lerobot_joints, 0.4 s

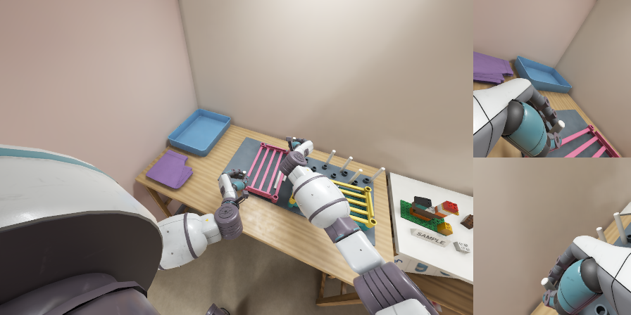R joints 57 6 -64 71 -23 -52 145, 860 185 120, 61 63 -48, 72 -69 0, 7, tips 23 43 153, 29 71 154, 6 71 154. L joints -1 32 -25 126 -47 -74 150, 524 281 119, 89 -10 -45, -12 -99 -1, 7, tips 24 -43 152, 32 -72 154, 6 -70 153. Torso joints 528. Base. Camera 139 44 761, 54 38 -75, 58 -82 0
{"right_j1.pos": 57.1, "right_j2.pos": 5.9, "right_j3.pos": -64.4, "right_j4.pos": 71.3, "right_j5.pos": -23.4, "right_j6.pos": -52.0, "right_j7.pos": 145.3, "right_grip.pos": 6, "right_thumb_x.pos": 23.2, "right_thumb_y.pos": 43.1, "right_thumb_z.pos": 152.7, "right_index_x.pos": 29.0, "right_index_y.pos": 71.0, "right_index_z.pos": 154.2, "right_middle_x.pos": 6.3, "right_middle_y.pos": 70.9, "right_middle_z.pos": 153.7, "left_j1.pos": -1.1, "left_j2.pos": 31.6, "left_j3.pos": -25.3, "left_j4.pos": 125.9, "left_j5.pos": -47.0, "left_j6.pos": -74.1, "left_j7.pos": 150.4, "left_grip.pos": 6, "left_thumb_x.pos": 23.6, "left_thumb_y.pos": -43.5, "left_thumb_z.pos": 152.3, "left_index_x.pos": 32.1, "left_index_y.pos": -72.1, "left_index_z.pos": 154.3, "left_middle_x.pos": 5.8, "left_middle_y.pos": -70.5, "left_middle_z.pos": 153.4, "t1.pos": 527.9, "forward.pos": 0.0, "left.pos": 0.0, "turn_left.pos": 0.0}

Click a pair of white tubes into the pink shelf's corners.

{"right_j1.pos": 57.3, "right_j2.pos": 4.8, "right_j3.pos": -64.3, "right_j4.pos": 68.3, "right_j5.pos": -24.2, "right_j6.pos": -50.5, "right_j7.pos": 146.0, "right_grip.pos": 0, "right_thumb_x.pos": 25.9, "right_thumb_y.pos": 75.9, "right_thumb_z.pos": 138.7, "right_index_x.pos": 28.9, "right_index_y.pos": 48.2, "right_index_z.pos": 144.4, "right_middle_x.pos": 6.7, "right_middle_y.pos": 60.5, "right_middle_z.pos": 149.2, "left_j1.pos": -0.2, "left_j2.pos": 31.5, "left_j3.pos": -25.7, "left_j4.pos": 123.8, "left_j5.pos": -46.6, "left_j6.pos": -73.3, "left_j7.pos": 151.2, "left_grip.pos": 0, "left_thumb_x.pos": 25.6, "left_thumb_y.pos": -75.5, "left_thumb_z.pos": 139.3, "left_index_x.pos": 29.5, "left_index_y.pos": -51.5, "left_index_z.pos": 145.9, "left_middle_x.pos": 6.2, "left_middle_y.pos": -61.3, "left_middle_z.pos": 149.7, "t1.pos": 524.3, "forward.pos": -0.1, "left.pos": 0.0, "turn_left.pos": 0.0}
